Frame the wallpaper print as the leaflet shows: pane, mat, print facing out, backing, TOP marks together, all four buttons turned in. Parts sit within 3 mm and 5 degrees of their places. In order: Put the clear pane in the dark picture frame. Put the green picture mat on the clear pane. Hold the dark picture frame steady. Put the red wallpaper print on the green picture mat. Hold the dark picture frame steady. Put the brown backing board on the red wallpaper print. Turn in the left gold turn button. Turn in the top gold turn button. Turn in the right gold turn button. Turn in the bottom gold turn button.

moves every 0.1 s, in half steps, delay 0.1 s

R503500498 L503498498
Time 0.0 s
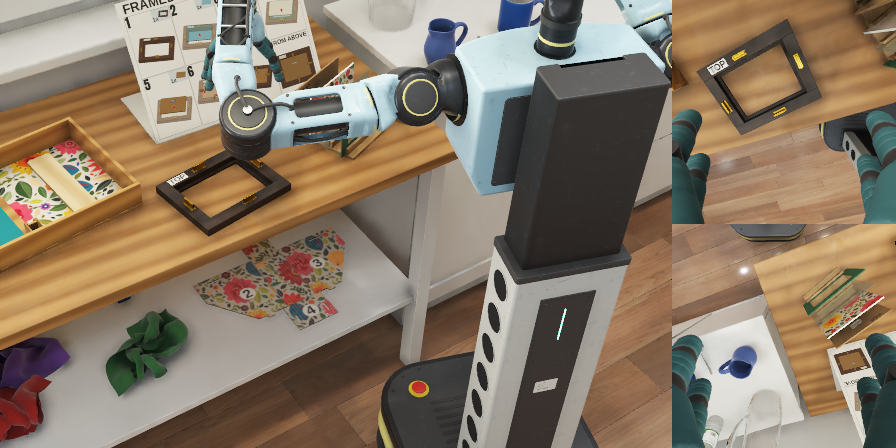C543 R551739696500600500404500474112t519434631i519566631m481566631r481434631e620704667 L464776648500600500596500526112t519566631i519434631m481434631r481566631e472754579

B500501503
B500505511
B500509522
B499514533
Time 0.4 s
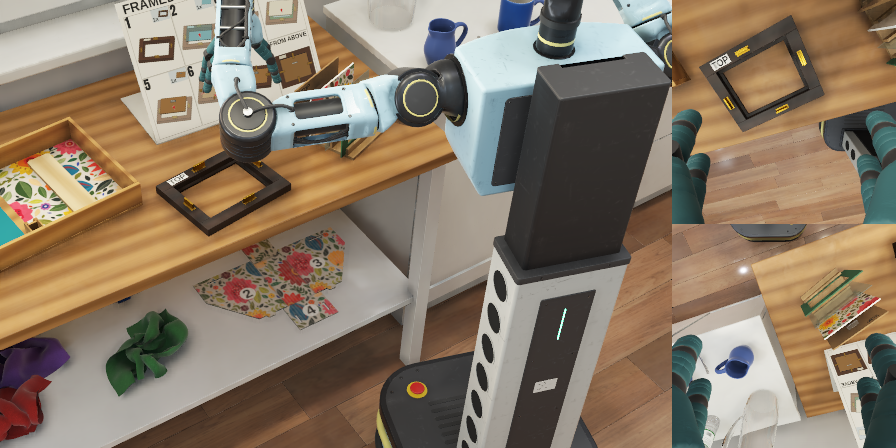C543 R549739695500600500404500472112t519434631i519566631m481566631r481434631e618704667 L462776645500600500596500528112t519566631i519434631m481434631r481566631e471754577

B499518543
B499522552
B498525560
B497528567
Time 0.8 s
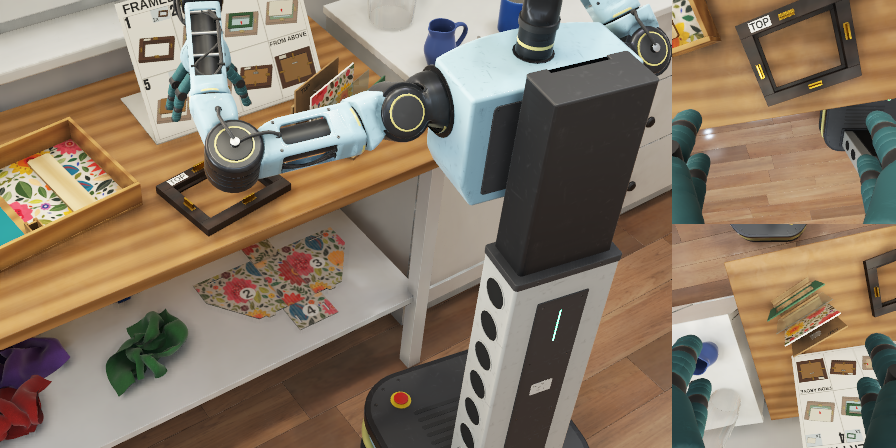C543 R527739684500600500409500459112t519434631i519566631m481566631r481434631e601704666 L448776622500600500591500541112t519566631i519434631m481434631r481566631e468754559

B497530572
B497532576
B497533579
B497533580
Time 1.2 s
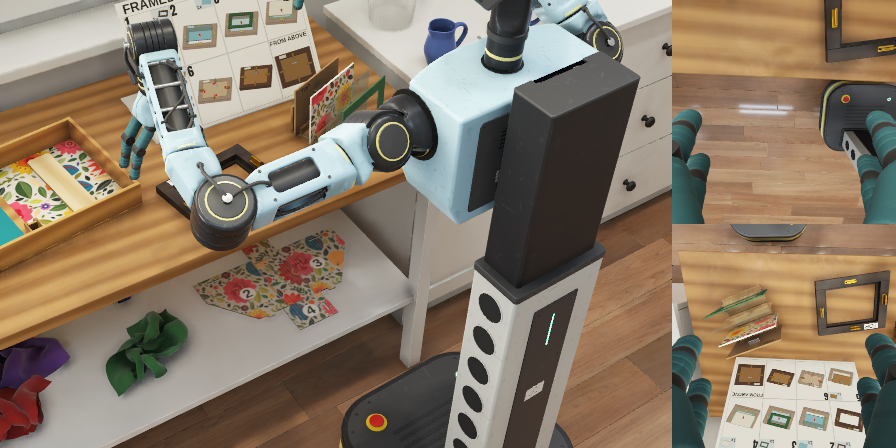C543 R496739660500600500420500440112t519434631i519566631m481566631r481434631e574704659 L433776583500600500580500560112t519566631i519434631m481434631r481566631e466754526

B497533578
B497532576
B497530572
B498527566
